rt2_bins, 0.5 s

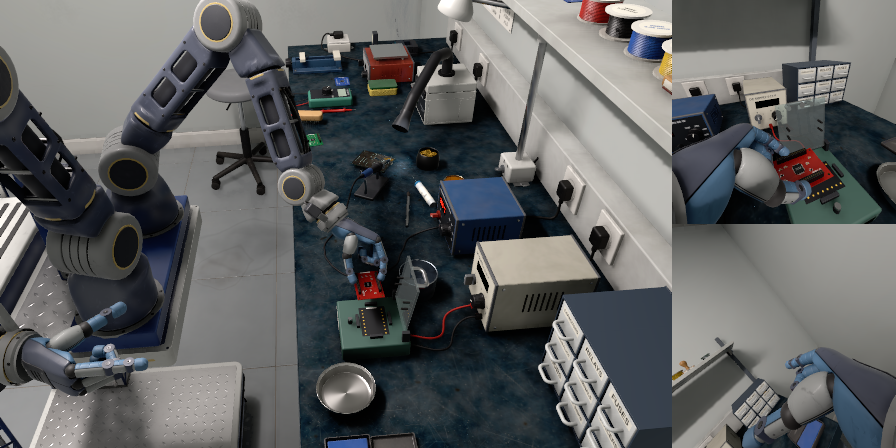R 349 -442 320, 90 44 3, 44 -90 1, 61, tips 13 -11 103, 13 89 104, 5 37 63, -9 34 56. L 670 -149 103, 3 -71 -71, -100 -5 1, 25, tips 13 -13 105, 12 -63 105, 5 -38 53, -9 -36 47. Camera 570 -877 809, 5 78 -62, 100 -8 -3

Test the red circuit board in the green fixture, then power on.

0 128 128 128 128 128 128 63 128 128 128 128 128 128 128 128 128 128 128 128 131 127 128 128 127 120 225 128 128 128 128 128 128 128 128 128 128 128 128
